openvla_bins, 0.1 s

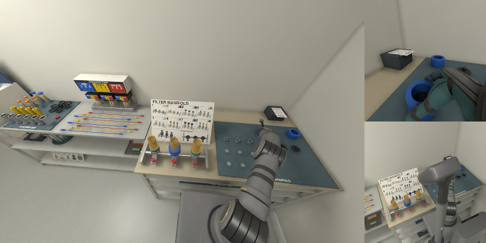R 612 64 904, 8 -2 100, 99 9 -8, 81, tips 12 -8 104, 18 84 106, 3 87 106. Base. Camera 1551, 0 -69 -73

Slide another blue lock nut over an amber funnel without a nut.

128 128 128 128 128 128 254 128 128 128 128 128 128 128 128 128 128 128 128
